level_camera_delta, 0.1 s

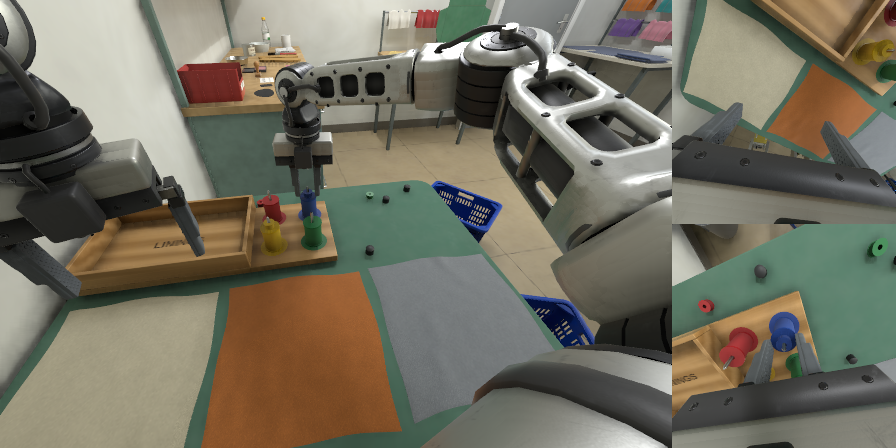R -63 320 468, 0 100 0, 100 0 6, 32. L -216 214 175, 0 100 0, 88 0 47, 110. Base. Head -28 42. Camera 409, 0 67 74, 100 0 0

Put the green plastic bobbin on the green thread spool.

R501477500 L500500500 B500500500 E501501
